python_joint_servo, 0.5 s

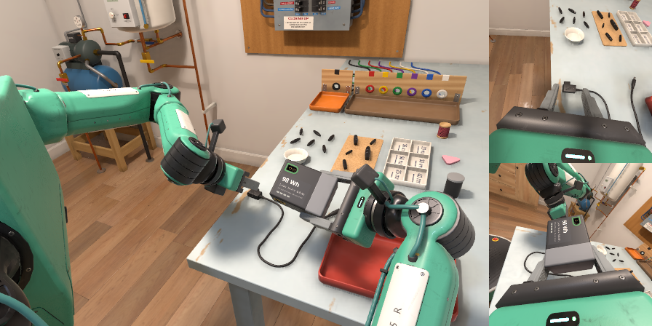R joints 36 31 -22 100 -69 85 -93, 552 -112 139, -18 94 -29, 75 33 57, 75. L joints 73 27 -90 129 -151 116 111, 509 103 63, 68 26 -68, 36 -93 0, 46. Torso joints 520. Camera 245 -489 527, 35 77 -54, 88 -47 -10
right.servo_j([0.633, 0.538, -0.391, 1.738, -1.202, 1.476, -1.630])
right.gripper.move(0.075)
left.servo_j([1.266, 0.475, -1.572, 2.255, -2.627, 2.019, 1.936])
left.gripper.move(0.046)
torso.move(0.520)

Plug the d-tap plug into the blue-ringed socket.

right.servo_j([0.623, 0.535, -0.382, 1.736, -1.193, 1.470, -1.641])
right.gripper.move(0.065)
left.servo_j([1.293, 0.475, -1.659, 2.225, -2.618, 1.955, 1.998])
torso.move(0.521)
